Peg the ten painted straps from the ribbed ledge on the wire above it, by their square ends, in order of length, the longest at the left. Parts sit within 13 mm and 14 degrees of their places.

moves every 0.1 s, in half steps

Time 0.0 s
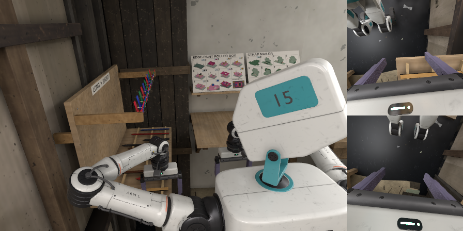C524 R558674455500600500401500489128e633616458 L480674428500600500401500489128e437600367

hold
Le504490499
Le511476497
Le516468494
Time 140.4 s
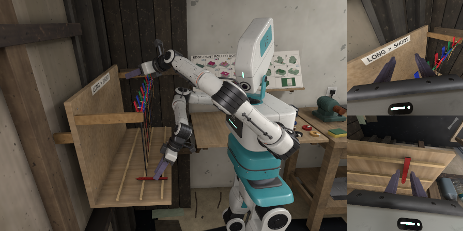C524 R470669463450587501498500400034e504595536 L447557510426533558562500579064e539557412

R490528499
R494518500
R498508499
hold
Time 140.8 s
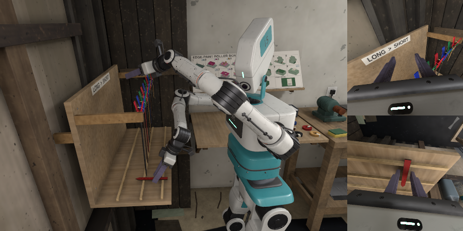C524 R469673463450586501498500400034e504598535 L447557510426533558562500579064e539557412

R500500500
hold
R500500500500502500466
R500500500 L500498500
L500496500
L500494500
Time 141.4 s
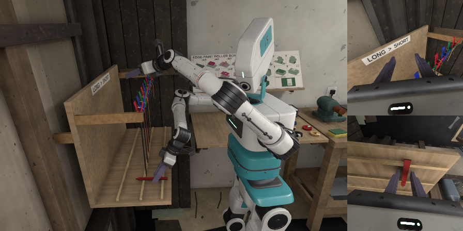C524 R469673463450586502497500400034e504598535 L447557510426533558562500579064e539557412

L500494500
L500494500
R500498500 L500494500
R501484504494504498500
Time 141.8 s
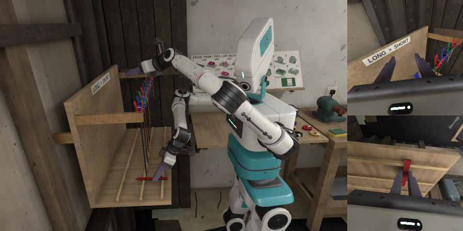C524 R469672463450586502497500400017e504598535 L447556510426533558562500579064e539557412

R504468509486512496500
R508452523467532491500
R515440537447554488500
R518434548434566485500
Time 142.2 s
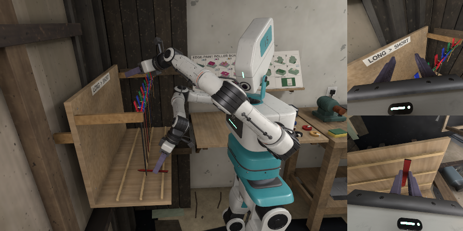C524 R471662467454588491473477407017e503596548 L447556510426533558562500579064e539557412

R521432553428572483500
R521428553426574483500
R517424554426574483500
R512422555426574481500
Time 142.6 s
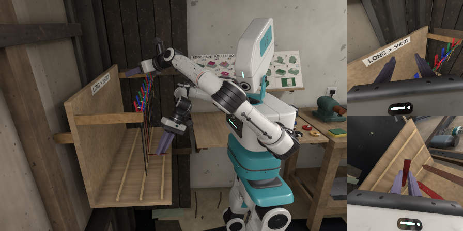C524 R475646479453582468429443459017e508599576 L447556510426533558562500579064e539557412

R510420556426574481500
R504420555426574483500e550510585
R500420554426574483500e549506573
R496420553426574483500
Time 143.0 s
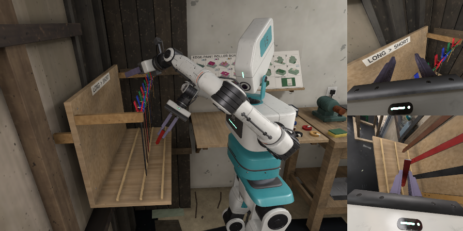C524 R476628492440566455420452536017e519601595 L447556510426533558562500579064e539557412

R493424552428572483500
R490432547436564485500
R490444537447554488500
R491458525463538490500
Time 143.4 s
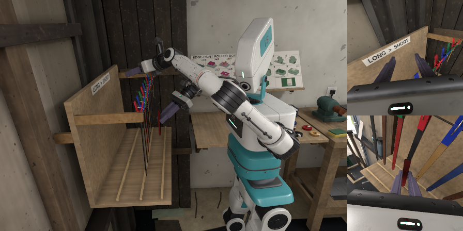C524 R475613502425552459447490584017e524602601 L447556510426533558562500579064e539557412

R495472513479522494500
R498486506
R500496500
R500500500500500500500
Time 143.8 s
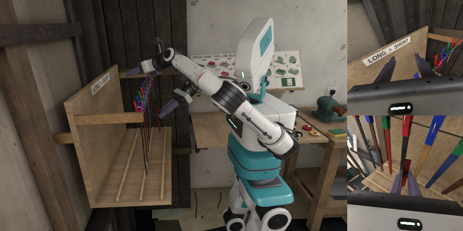C524 R474609504423550461455500589017e524601601 L447556510426533558562500579064e539557412

hold
R500502500 B500500499
B500500492
B500500478
B500500462
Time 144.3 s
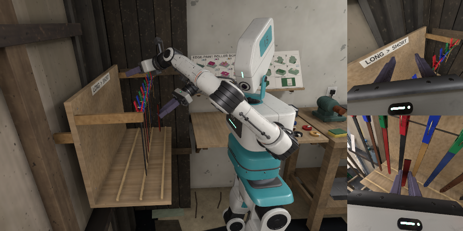C524 R475610507421550464458500591017e527601603 L448556514427533560564500577064e536557414

R501500504 L500500506 B500500448
B500500439
B500500433
R500500500 B500500431
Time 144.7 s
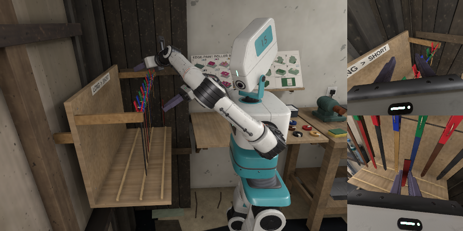C524 R480610530416550478475500597017e549601614 L455556541439533572577500564064e524557427

B500500433
B500500439
B500500449
B500500461
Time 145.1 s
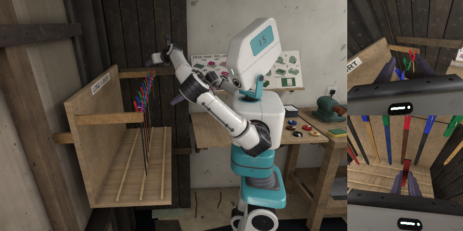C524 R490610552414550494493500600017e573601621 L467556568454533582587500549064e514557442

R499500498 B500500476
L499500498 B500500491
R499500498 L497500495500500500500
hold
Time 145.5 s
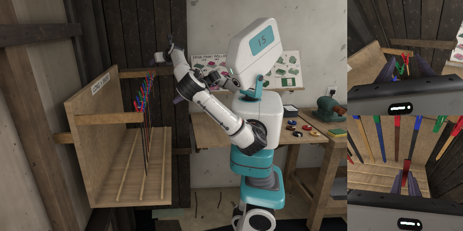C524 R492610556413550498498500600017e579601622 L471556573457533584589500545064e512557446

hold
R500500500
hold
hold
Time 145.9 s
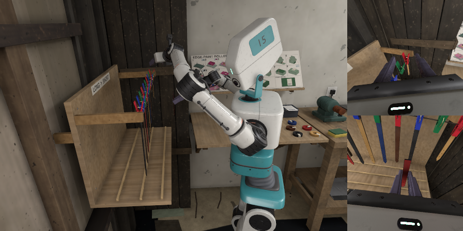C524 R492610556413550498498500600017e579601622 L470556573457533584589500545064e512557446

R498500499
R492500506 L495502505
R482500514 L487506509
R462500525 L475512516498500499500
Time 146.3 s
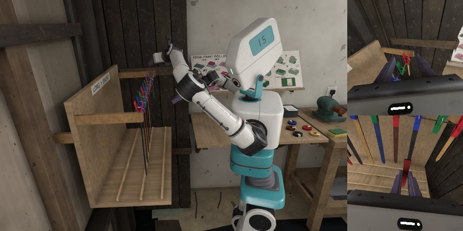C524 R489610558414550498497500600017e579602622 L468556574457534584589500545064e511557447

R445500535 L465516522496500499500
R435500543 L458520524493498496500
R432500546 L461522523489496493500
R432500546 L469528517486496492500
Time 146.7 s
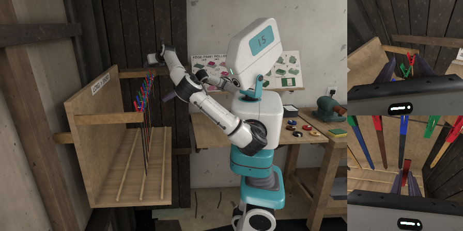C524 R475610567414551498497500600017e578605622 L460561579458541581588499547064e510562457

R433500544e487506495 L479532511485496494500
R440498540e489498495 L490536506491496496500
R452498533 L498536501
R468498520 L498526499
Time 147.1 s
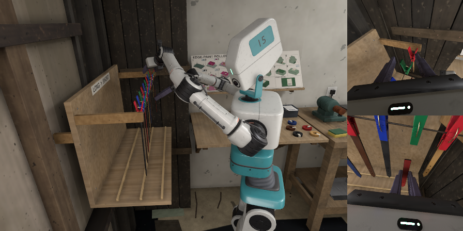C524 R463610575414550498497500600017e575605621 L458569580457547577588500548064e511564462

R480498511 L498516499
R492498506 L500508500
hold
hold
hold
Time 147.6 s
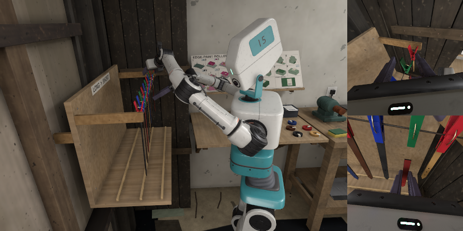C524 R461610576413550498498500600017e574605621 L458570580457547577588500548064e510565461

hold
R500496500 L496500499500500500460
R500492500 L494500498500500500460
R500486500 L494500498500500500460
R500482500 L496500501
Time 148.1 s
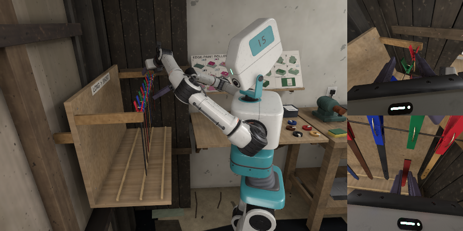C524 R461608576413550498498500600017e574605620 L457570580457547577588500548064e510565461

R500486500 L496500501
R500492500 L485502494498498501463
hold
L491502496
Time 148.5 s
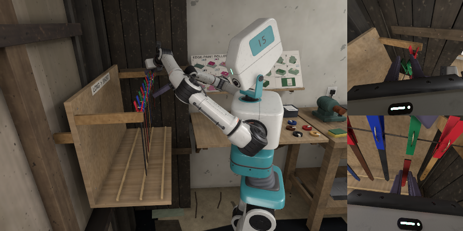C524 R461606576414550498498500600017e573604620 L457570580458547578587499548029e510565462

hold
R498500499
hold
hold
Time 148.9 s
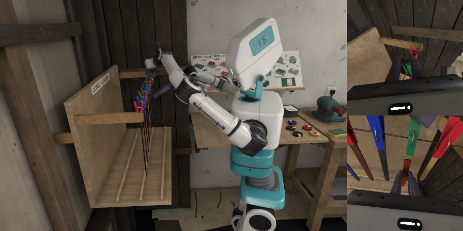C524 R461606576413550498498500600017e573604620 L457570580457547578587498549027e510565462

hold
hold
R496502499
hold
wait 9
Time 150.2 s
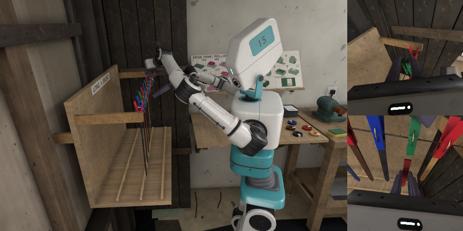C524 R461606576413550498498500600017e573604620 L457570580457547578587498549027e510565462

R498492499
R498480499
R496468499
R496462499
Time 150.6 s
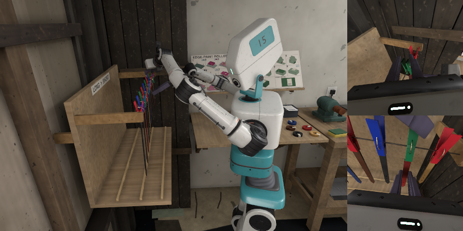C524 R461601576414550498497500600017e572602619 L457570580457547578587498549027e510565462

R496468499
R496480501
R496492501
hold
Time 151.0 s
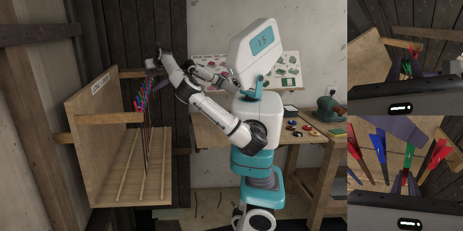C524 R460597576414550498498500600017e570600618 L457570580457546578587498549027e510565462

hold
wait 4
L497504497497502503537
R496502499
L501504496
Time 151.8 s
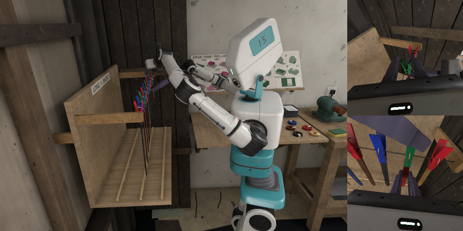C524 R460597576413550498498500600017e570600618 L457570580458547578588499548048e510565462

hold
L500500500
L502500501
hold
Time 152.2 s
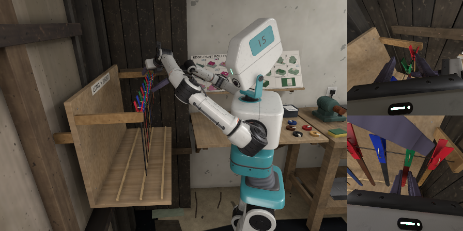C524 R460597576413550498498500600017e570600618 L457570580457547577588500548064e510565462

hold
R498500499500500500523 L500492500504500501500
L500482500507500504500
L500464500514500508500
R500500500 L503452497520500511500
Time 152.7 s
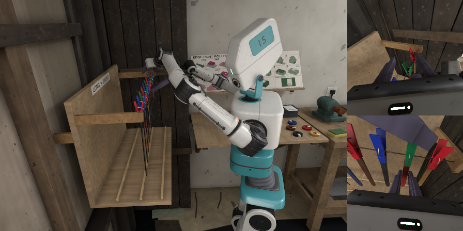C524 R460597576413549498498500600031e570600618 L457566580456541580588500548064e509564459

L516448486518500509500
R502500501 L531450475513502507500
R510500501 L542462467
R523504500 L547474463500502500500
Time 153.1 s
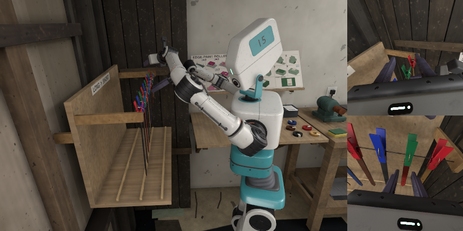C524 R461597576413550498497500600040e571600618 L463556575454530584588500548064e510559449

R543506501 L550480459497502497500
R561506504 L550484459495504497500e516476457
R572508502 L545488464
R570510502 L536490472497502497500
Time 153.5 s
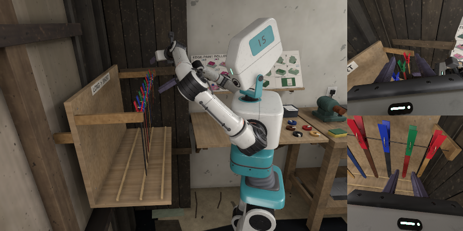C524 R473598576413549498498500600040e580601623 L473552566456532584589500546064e514554439

R551508501 L523494481
R531504502 L513496489496500499500
R514502502
L502500499
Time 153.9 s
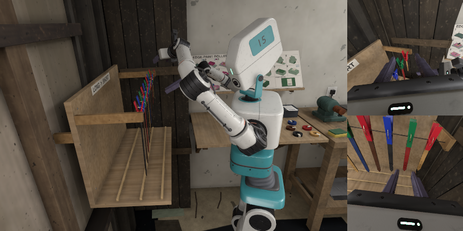C524 R481599577413549498498500600040e586602625 L477551563457535583589500546064e515553437

hold
hold
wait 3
R502498501
hold
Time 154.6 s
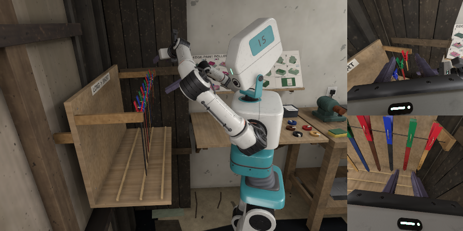C524 R481599577413550498497500600040e586602625 L477551563457535583589500546064e515553437

R500500500
hold
hold
hold
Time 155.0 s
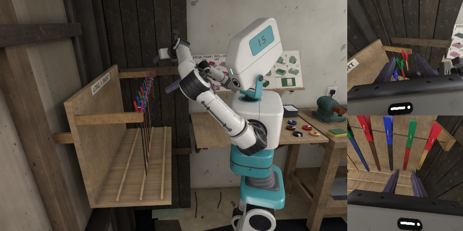C524 R481599577413550498498500600040e586602625 L477551563457535583589500546064e515553437

hold
hold
hold
hold
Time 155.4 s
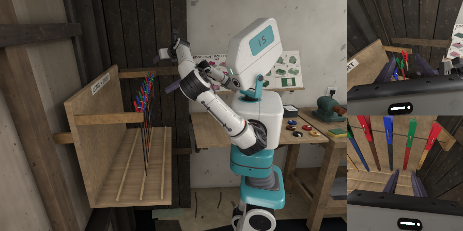C524 R481599577413550498498500600040e586602625 L477551563457535583589500546064e515553437

done
